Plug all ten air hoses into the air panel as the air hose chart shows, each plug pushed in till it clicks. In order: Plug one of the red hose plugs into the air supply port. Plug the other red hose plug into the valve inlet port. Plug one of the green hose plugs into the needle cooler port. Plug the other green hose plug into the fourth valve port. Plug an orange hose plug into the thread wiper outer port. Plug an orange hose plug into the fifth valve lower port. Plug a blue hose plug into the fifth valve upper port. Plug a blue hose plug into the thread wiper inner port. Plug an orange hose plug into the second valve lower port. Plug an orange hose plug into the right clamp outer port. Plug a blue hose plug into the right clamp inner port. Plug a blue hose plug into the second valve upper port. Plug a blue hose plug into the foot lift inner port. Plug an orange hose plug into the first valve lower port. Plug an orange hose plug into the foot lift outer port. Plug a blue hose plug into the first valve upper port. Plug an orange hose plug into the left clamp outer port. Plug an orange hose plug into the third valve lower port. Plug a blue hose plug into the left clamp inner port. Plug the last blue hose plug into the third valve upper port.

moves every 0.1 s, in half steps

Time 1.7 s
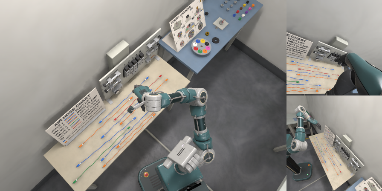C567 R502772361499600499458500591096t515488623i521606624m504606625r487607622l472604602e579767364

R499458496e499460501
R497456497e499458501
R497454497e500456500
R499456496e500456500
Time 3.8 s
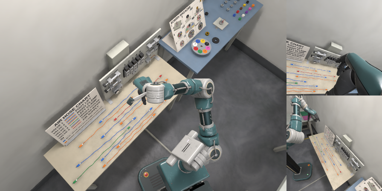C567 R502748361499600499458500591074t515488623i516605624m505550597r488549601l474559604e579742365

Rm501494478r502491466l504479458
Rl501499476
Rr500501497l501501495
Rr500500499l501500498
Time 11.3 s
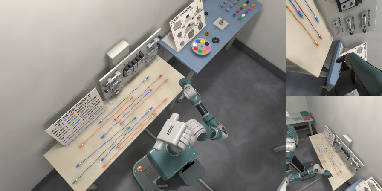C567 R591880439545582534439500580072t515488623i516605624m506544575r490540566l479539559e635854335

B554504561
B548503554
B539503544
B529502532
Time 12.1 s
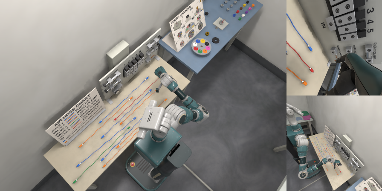C567 R551880458539582542427500568072t515488623i516605624m506544575r490540566l479539559e608853367

hold
hold
hold
hold
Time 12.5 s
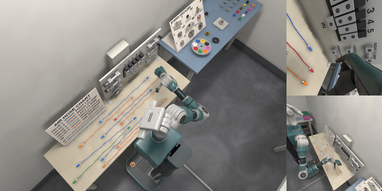C567 R551880458539582541427500568072t515488623i516605624m506544575r490540566l479539559e608854367

hold
E499501
E484506
E455518
E421531
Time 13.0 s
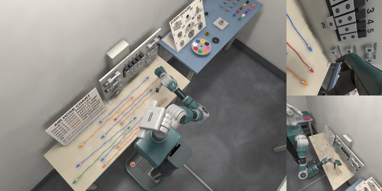C567 R551880458539582542427500568072t515488623i516605624m506544575r490540566l479539559e608854367

E394542
E384546
E395542
E424530
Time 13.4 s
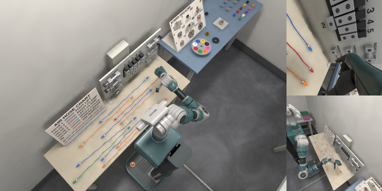C567 R551880458539582542427500568072t515488623i516605624m506544575r490540566l479539559e608854367

hold
hold
hold
hold
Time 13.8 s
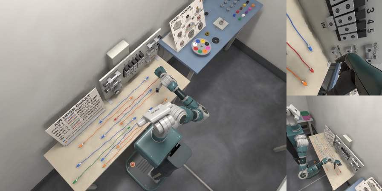C567 R551880458539582542427500568072t515488623i516605624m506544575r490540566l479539559e608854367

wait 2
R498500499
R499508502500498500500t500506501i499495501
R499520509500494500500t500511501i499489501
R501544517500492500500t500512501i500489501
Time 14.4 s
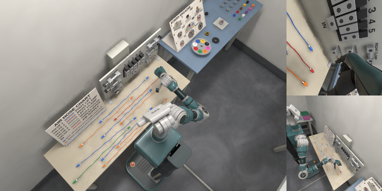C567 R551882459538582542426500567063t515493624i515600625m506544575r490540566l479539559e608853367

R498566525500488500500t500511499i500488496
R498588529500486500500t500510494i500487488
R499596532500484500500t500512487i501486483
R500596531500486500500t500511484i501489487
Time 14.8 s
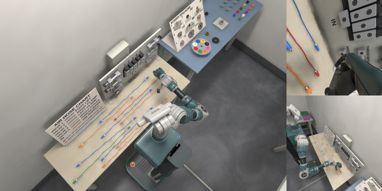C567 R550899465535582545420501560039t515508619i515581614m506544575r490540566l479539559e607854369

R500584531502488501500t501510487i502490493
R498562522502490501500t501511493i501490498
R499540513t501510498i501489500
R500518504502496501500t501511499i500495500
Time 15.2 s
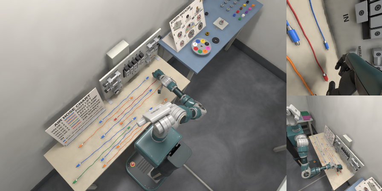C567 R550913471532582547416501554020t517522606i517569608m506544575r490540566l479539559e604855372

Rt501507500i500498500
Rt500500499i501496498m500500499r500500499
Rt500496500i501498500r500501500
Rt500500501i500498500r500500501
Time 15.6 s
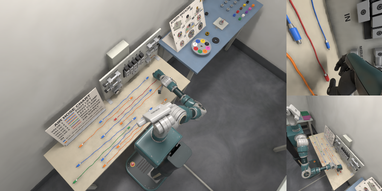C567 R550913471531582548416500554013t517526606i518564607m506544574r490540566l479539559e604855372

Rt500503501r500500501
Rt500504500m500500501
R502504504503506499500t501505498i501495498m500500499r500500499
R509516513505514496500t500501499i500500501m500500501
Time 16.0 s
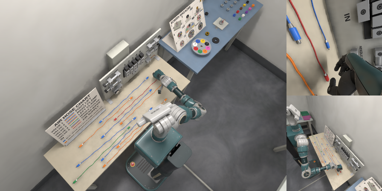C567 R550914471531582548416500555010t517529606i518564607m506543574r490540566l479539559e604855372

R513526520509522494500t500503499i500497499m500500499
R516530524510526492500t500499501i499502501m500500501
R513532517507522493500
R506532509505512496500
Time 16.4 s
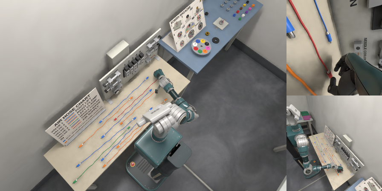C567 R553920476542578547426500567008t517530606i518564608m506543574r490540566l479539559e592864369

R503524502i500501500
R501512498
R501502498501500498500
hold
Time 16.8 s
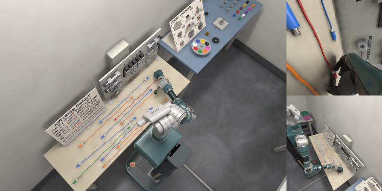C567 R554923476544577547427500568009t517530607i518564608m506543574r490540566l479539559e589866368

hold
R501498498t500505500i500495500
R502496501
hold
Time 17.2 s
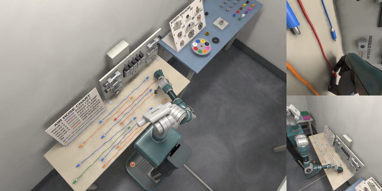C567 R554923477544577547427500568003t517534606i518561608m506543574r490540566l479539559e589866368

Ri501495500
Ri501495500
Rt500497500i500499500
Rt501503497i501496497m500500498r500500499l500500499
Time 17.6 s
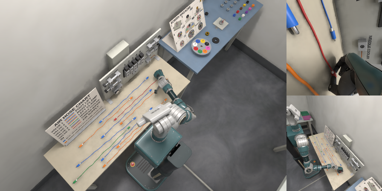C567 R554923477544577547427500568003t517533607i518558608m506543574r490540566l479539559e589866369

Rt502510494i502491494m500500497r500500497l500500497
R499494497t502514492i503488492m500500497l501500497
R499488494m500500497r500500497
R497476493t501514493i500487492m500500497r500500497l501501498
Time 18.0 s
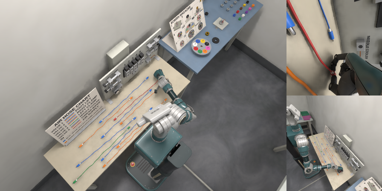C567 R554921476544577547427500568000t517535605i527556607m506543570r490540562l479539556e590865369

R495468492497498501500t502513494i494488493m500500497l501501498
R489450498494492501500t503511496i495489494m500500497r500500497l500500498
R481442500489482502500t504507497i500491495m500500497r500501497l500500498
R467438500483468504500t503506497i499492495m500500497l500500498
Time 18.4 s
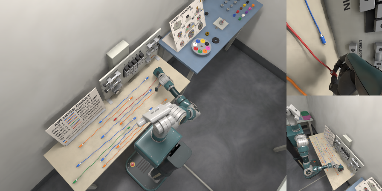C567 R551911477539580546421503562001t517535606i519558608m506544567r490540559l479540553e596861372

R452444493475456506500t503508496i500491494m500500497r500501497l500501498
R437452469473450509500t502510495m500500497
R424462445474448512500t501512494i502489494m500501498r500501498l500501499
R415476418479446515500t501513492i502488493l500501499
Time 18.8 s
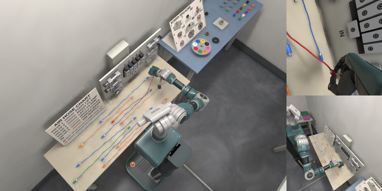C567 R537903469519589542405506531002t519534607i518557608m506544563r490541557l478541552e607844386

R414486403482448517500t501515491i503487492m500501499r499502499e522454526
R415494394483450520500e515470514
R414496393486450522500e505482510
R414496393489452524500e498496506
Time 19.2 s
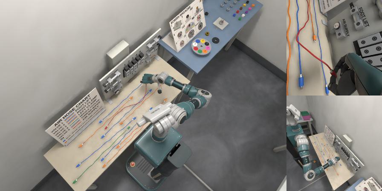C567 R519902448493594534400495496002t519534607i518557608m506545563r490543556l478542551e611837390

R414496393491452525500e489514498
R412496397493452529500e479536489
R409496409496452533500
R407498434496452536500
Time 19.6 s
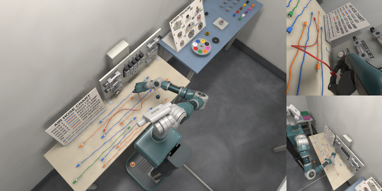C567 R500901429465591524410475465002t519534606i518557608m506545563r490543556l478542551e607843388

R407498464499454539500
R413500499500456540500
R427500522501460539500
R444498536502470530500
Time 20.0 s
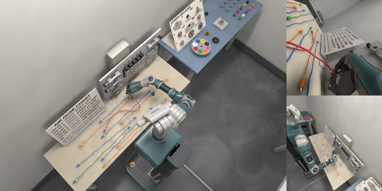C567 R483901429438578509433454441002t519534606i518557608m506545563r490543556l478542551e588857388

R458498533502482520500
R472498525501492510500t500513493i502489494
R483498513t499508495i501493496
R492498505t499506496i501494497
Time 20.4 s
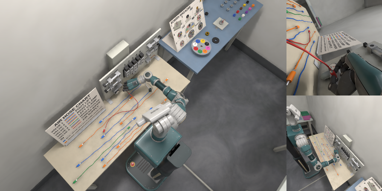C567 R477901434433574505440450438002t518534606i518557608m506545563r490543556l478542551e577859392

hold
hold
hold
hold
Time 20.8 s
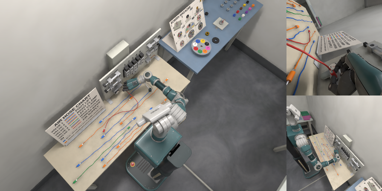C567 R477901434433574506440450438002t518534606i518557608m506545563r490543556l478542551e576859392

hold
hold
R499500497499498502500
R494502501492496505500
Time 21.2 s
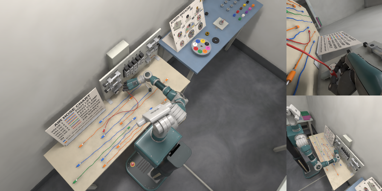C567 R477902434432573504441449438002t518534606i518557608m506545563r490543556l478542551e576859392

R489504502483492508500
R485506502478490512500
R485504502478490512500
R491502499
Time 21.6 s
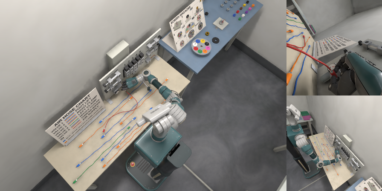C567 R474903434427568490449436443002t518534606i518558608m506545563r490543556l478542551e567860395

R497500498496496502500
hold
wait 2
R501498498
hold
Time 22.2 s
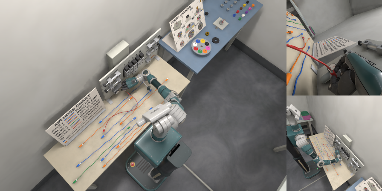C567 R474903434427567488450436442002t518534606i518558608m506545563r490543556l478542551e565860395

R504498498
R502498497
hold
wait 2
R496498500500504500500
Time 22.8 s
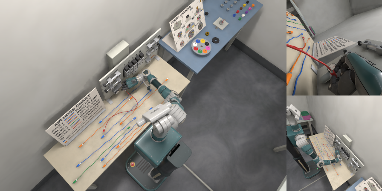C567 R474903434427567489450436442002t518534606i518558608m506545563r490543556l478542551e565860395

R492498505500508500500
R490498505
R489498507502504501500
hold
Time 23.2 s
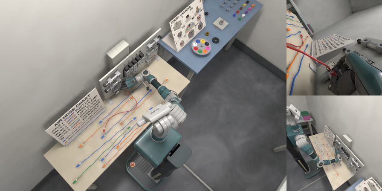C567 R472903435427567491448436444002t518534606i518558608m506545563r490543556l478542551e564860395

Rt500508497i502492496
Rt500509496i502491495
Rt500511495i502489493
Rt500512494i502488492
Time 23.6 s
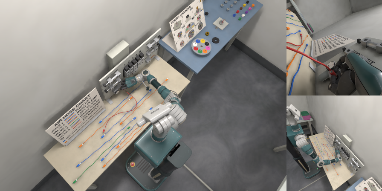C567 R472903436426567492448436444002t519534606i519558608m506545563r490543556l478542551e564860395

Rt500513493i502487491
Rt500514492i503486491
hold
hold
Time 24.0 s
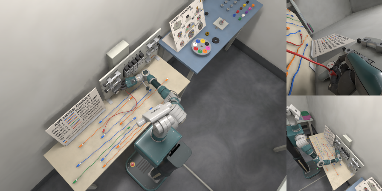C567 R472903436426567492447436444002t518534606i520557608m506545563r490543556l478542551e564860395

hold
hold
R496496502502500501500
R494496506503502502500t502518490i503484489
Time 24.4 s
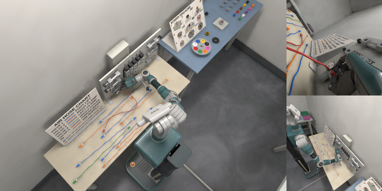C567 R472903436426567492448436444002t518534606i519557608m506545563r490543556l478542551e564860395

R491496506502502504500i503483488
R489496510502502504500
R488496511503500502500t501519489
R488496511
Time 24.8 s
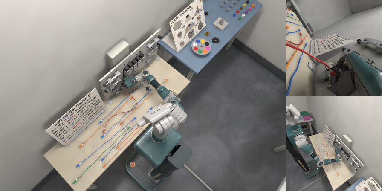C567 R471902436425566493449436443002t521534606i519557607m506545563r490543556l478542551e562860395

hold
R493498507
hold
hold
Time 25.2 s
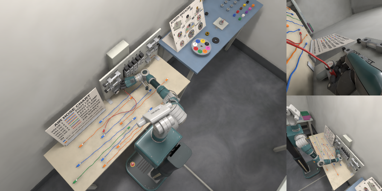C567 R470902437425566493449436443002t521534606i519557607m506545563r490543556l478542551e562860396

Rt499514492i502487492
R497498505t500505498i501495498
R499500502500502500500t500499500i499500500
R501500498t500498500i499501500
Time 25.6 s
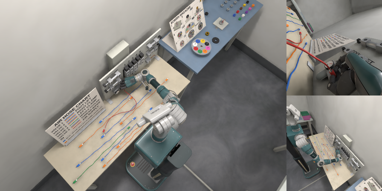C567 R470902437425566494449436443002t521534606i520557607m506545563r490543556l478542551e562860395

R502500497498502499500t499497500i499502500
R504500498t500497501i500503500
R508496495t499496500i499506500m500500502r500499501l500499501
R512490496t498498500i499506500m500499506r500499502l500500503
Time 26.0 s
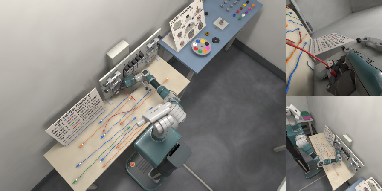C567 R471902437425566494448436444008t521530607i519561607m506545563r490543556l478542551e563861395

R524480492m500498507r500498506l500499503
R536474488499500497500t498500500i500501500m500499507r500499504l501498506e546492498
R550468477494498491500m500500506r501497504e566486497
R558462468486498481500t499500500r501498503l500500503
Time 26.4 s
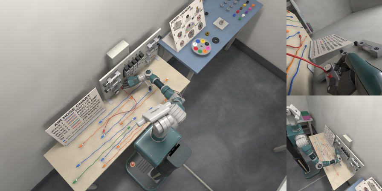C567 R478898435427568493446436445010t518529606i518565607m506543571r490540561l478539557e573859394

R562460451477496469500t499500500r500499503l500500502
R558458438470496457500m500500501
R547464426467498451500r500501503l501499502
R531470420467498448500r500501501
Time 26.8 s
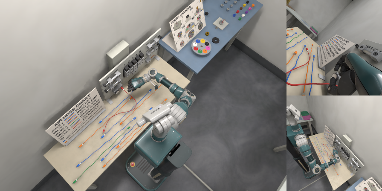C567 R491890424448582478430444455010t518529606i518564607m506543574r490539565l478539559e590851395

R497484418466500445500r500501501
R464500423469504445500
R426518430471508444500r500500501
R404530435474512443500
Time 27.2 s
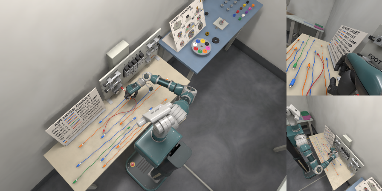C567 R486890407481590460412466467010t518529606i518564607m506543574r490540566l479539560e587847402

R394538433479516447500
R395544426484522450500
R402546412490530456500
R411548401496536462500
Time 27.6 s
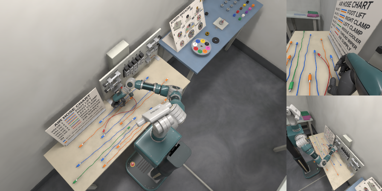C567 R466899392506586450401497483010t518529606i518564607m506543574r490540566l479539560e565853404

R424548392501544477500
R429548391502550489500
R433548401501552503500
R433546415500548512500
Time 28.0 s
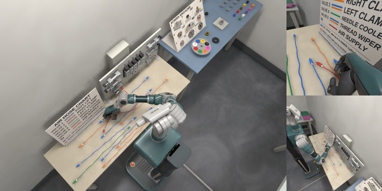C567 R450909371498586448401507515010t518529606i518564607m506543574r490540566l479539560e557862393

R446538442500538514500
R462526466500526512500
R480514487500514507500
hold
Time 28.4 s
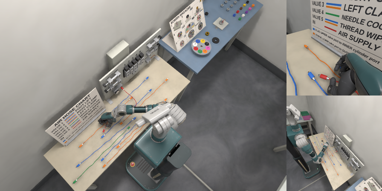C567 R441914362482584449406500534010t518529606i518564607m506543574r490540566l479539560e555869381

hold
hold
R501500498
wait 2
R499502497
hold
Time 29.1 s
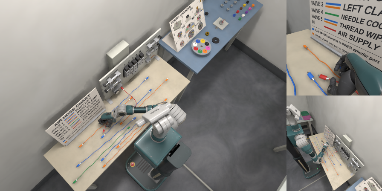C567 R441915363481584450406500534010t518529606i518564607m506543574r490540566l479539560e555869380

hold
hold
R495514485
R490528470
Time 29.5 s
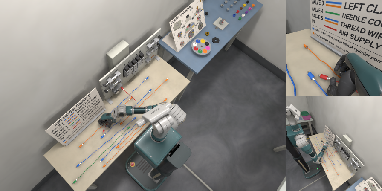C567 R440917361482584450406500534010t518529606i518564607m506543574r490540566l479539560e555870380

R490536460499502502500
R492534464
R494534475
R496530488
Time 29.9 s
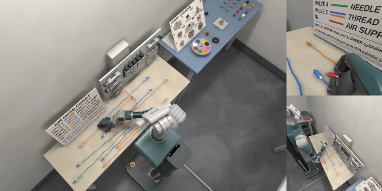C567 R439924355480584449406499535010t518529606i518564607m506543574r490540566l479539560e553872374

R499520494
hold
hold
Rr500501500l500501500
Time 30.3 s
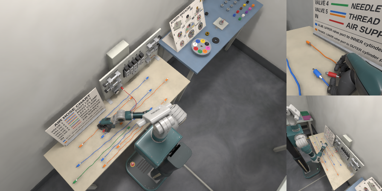C567 R439924355480585451406498535010t518529606i518564607m506543574r490540566l479539559e552872374

Rt500502500i500499500
Rt500505500i500496500
R500512493l500500501
Ri500496500
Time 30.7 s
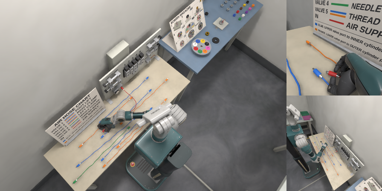C567 R439924355480585451407498535005t518532606i518561607m506543574r490540565l479539559e552872373

Ri500495500
R500510493t499503500
Ri501495500
Rt499501499i500498499
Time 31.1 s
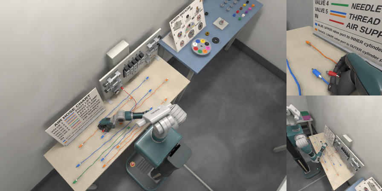C567 R438924355480585451407498536002t518533607i518558608m506543574r490540565l479539559e552872373

Rt500507496i502493496m500500498r500500499l500501498
R502508494t501513493i503488493m500500497r500500497l500500497
R502502494t501515492i503486492m500500497l501500497
R505488496m500500497r500500497l501501497
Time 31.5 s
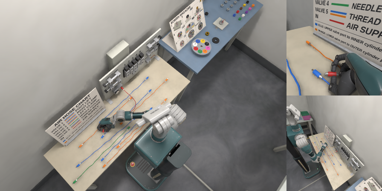C567 R438924355480585450406499535001t517534606i522556608m506543571r490540563l479539556e552872373

R507470500t502515492m500500497r500500497l501501497
R514446509496502500500m500500497
R524428515493506500500t502509496i502491496m500500497r500500497l500500498
R543424532488514500500t501506497i501494497m500500497l500500498
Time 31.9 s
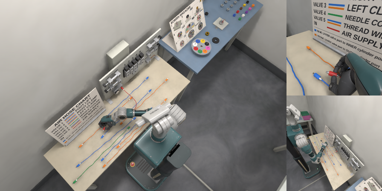C567 R442912357479583448408500538000t517535606i519556608m506543567r491540559l479540554e556871375

R564428548484522499500t501508496i501492496m500500497r500501497l500500498
R581446570478528498500t501510495i501491495m500500497l500501498
R590462586474534496500t501511494i502489494m500501498
R593476597472540496500t502513493i503488493m500501498r499501499
